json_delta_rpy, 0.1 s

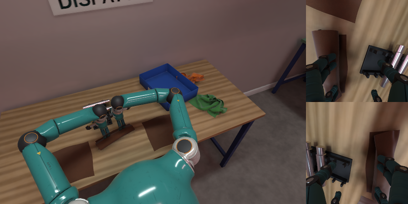R 537 -93 64, 31 3 -95, -95 -8 -31, 99, tips 0 -59 145, 12 57 147, -12 57 147. L 530 7 64, 32 3 -95, 94 9 32, 100, tips 0 59 145, 12 -58 146, -12 -58 146. Base. Camera -181 104 977, 58 -37 -72, -53 -85 1

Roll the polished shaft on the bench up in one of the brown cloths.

{"right": {"position": {"x": 1.7, "y": 0.4, "z": -0.5}, "grip": 0.80, "middle": {"middle_x": 0.0, "middle_y": 0.4, "middle_z": -1.1}}, "left": {"position": {"x": 1.9, "y": -0.5, "z": -0.2}}}
